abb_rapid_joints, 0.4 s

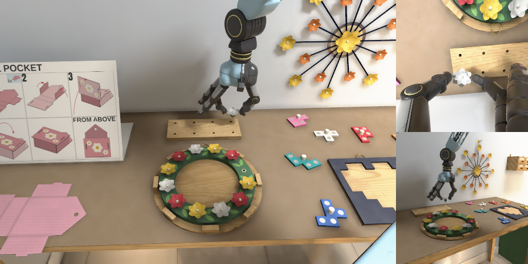R joints 17 42 12 109 -14 29 -45, 692 -74 90, 3 2 -100, 65 76 4, 39, tips 0 -32 176, 30 105 172, 0 30 178, -30 109 169. Torso joints 500. Camera 162 425 593, 64 -43 -64, -56 -83 -1
MoveAbsJ [16.8,42.2,12.2,108.8,-14.0,28.8,-45.3], vmax, fine, tool0;
g_MoveTo 39.3;
Set_thumb [0.0,-32.3,175.8];
Set_index [30.3,105.4,172.0];
Set_middle [0.0,30.3,177.6];
Set_ring [-30.3,109.2,169.5];
Set_torso [500.1];

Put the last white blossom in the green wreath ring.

MoveAbsJ [12.4,36.5,10.9,121.6,-14.1,21.6,-40.2], vmax, fine, tool0;
g_MoveTo 24.4;
Set_thumb [0.0,-27.2,174.8];
Set_index [30.3,109.0,169.5];
Set_middle [0.0,23.6,176.0];
Set_ring [-30.3,104.2,172.2];
